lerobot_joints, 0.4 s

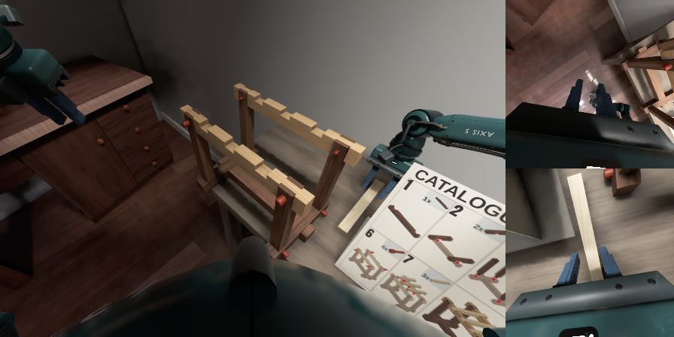R joints 90 55 -115 78 -70 71 -118, 465 -350 869, -18 19 -97, 72 70 0, 39. L joints 101 72 -79 110 91 -97 38, 445 349 1127, 26 0 -97, 0 -100 0, 26. Torso joints 428. Base. Head 0 48. Camera 108 0 1354, 67 0 -74, 0 -100 0
{"right_j1.pos": 89.6, "right_j2.pos": 55.2, "right_j3.pos": -115.0, "right_j4.pos": 78.3, "right_j5.pos": -70.1, "right_j6.pos": 71.5, "right_j7.pos": -117.5, "right_grip.pos": 36, "left_j1.pos": 101.0, "left_j2.pos": 72.1, "left_j3.pos": -79.3, "left_j4.pos": 110.1, "left_j5.pos": 91.3, "left_j6.pos": -96.6, "left_j7.pos": 37.9, "left_grip.pos": 24, "t1.pos": 428.2, "forward.pos": 0.0, "left.pos": 0.0, "turn_left.pos": 0.0, "pan.pos": -0.1, "tilt.pos": 47.9}

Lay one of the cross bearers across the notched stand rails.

{"right_j1.pos": 86.5, "right_j2.pos": 53.8, "right_j3.pos": -114.8, "right_j4.pos": 76.2, "right_j5.pos": -70.3, "right_j6.pos": 69.1, "right_j7.pos": -118.5, "right_grip.pos": 36, "left_j1.pos": 101.0, "left_j2.pos": 72.1, "left_j3.pos": -79.3, "left_j4.pos": 110.1, "left_j5.pos": 91.3, "left_j6.pos": -96.6, "left_j7.pos": 37.9, "left_grip.pos": 24, "t1.pos": 428.2, "forward.pos": 0.1, "left.pos": 0.2, "turn_left.pos": 0.0, "pan.pos": -0.2, "tilt.pos": 47.8}
